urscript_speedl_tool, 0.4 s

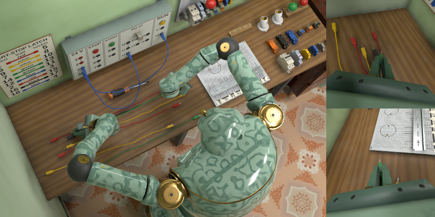R 272 1760 774, 44 74 51, 75 0 -66, 11. L -203 1759 509, -67 74 5, 7 -1 100, 11. Base. Camera 2606, 9 94 34, 100 -10 0

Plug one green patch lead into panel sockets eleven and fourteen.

speedl(in_tool([0.037, 0.068, -0.089, 0.30, 0.01, -0.33]), a=5) # right
rq_move(255) # right
speedl(in_tool([-0.020, 0.015, -0.170, -0.17, 0.00, 0.19]), a=5) # left
rq_move(255) # left
set_base([0.000, 0.000, 0.000])
